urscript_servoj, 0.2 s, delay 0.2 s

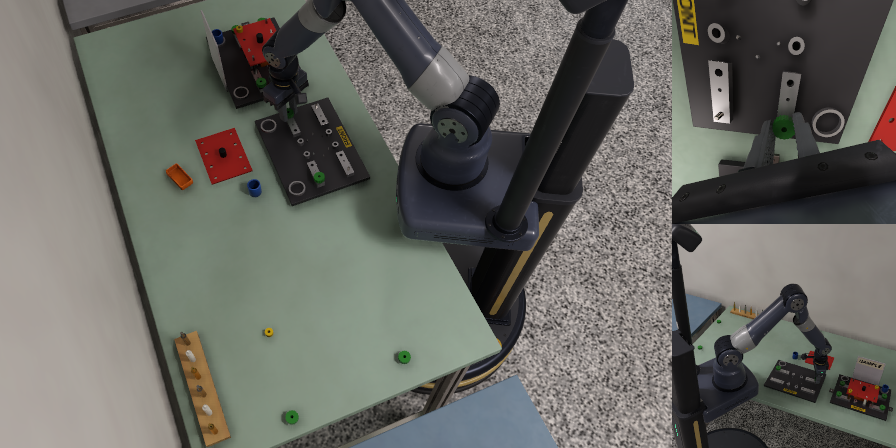R joints 23 54 90 0 36 -168, 472 -179 864, 0 0 -100, 58 81 0, 25. Torso joints 584. Base. Camera 214 857 2134, 6 -49 -87, -99 -12 -1
servoj([0.4083, 0.9418, 1.5775, -0.0072, 0.6219, -2.9239])
rq_move(197)
set_torso([0.584])
set_base([0.000, 0.000, 0.0000])

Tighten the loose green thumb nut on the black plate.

servoj([0.4086, 0.9414, 1.5761, -0.0041, 0.6223, -2.5202])
rq_move(209)
set_base([0.000, 0.000, -0.0002])
